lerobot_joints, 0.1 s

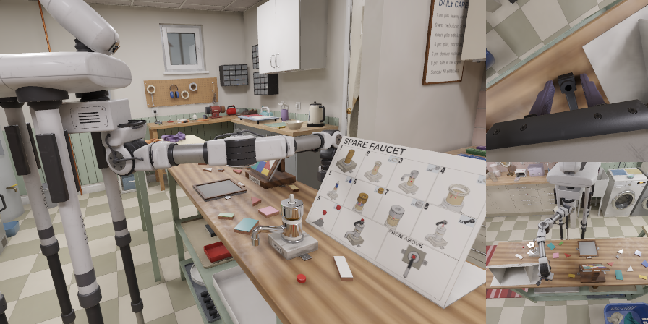R joints 25 93 -96 55 -89 90 29, 911 -3 19, 0 -11 -99, 1 -99 11, 46. Torso joints 623. Base. Camera 497 -896 439, 11 96 -26, 99 -13 -6
{"j1.pos": 25.5, "j2.pos": 93.0, "j3.pos": -96.3, "j4.pos": 54.9, "j5.pos": -89.2, "j6.pos": 89.6, "j7.pos": 28.6, "grip.pos": 42, "t1.pos": 623.1, "forward.pos": 0.0, "left.pos": 0.0, "turn_left.pos": 0.0}

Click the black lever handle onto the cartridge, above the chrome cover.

{"j1.pos": 25.5, "j2.pos": 93.0, "j3.pos": -96.3, "j4.pos": 54.9, "j5.pos": -89.2, "j6.pos": 89.6, "j7.pos": 28.6, "grip.pos": 6, "t1.pos": 623.1, "forward.pos": 0.0, "left.pos": 0.0, "turn_left.pos": 0.0}
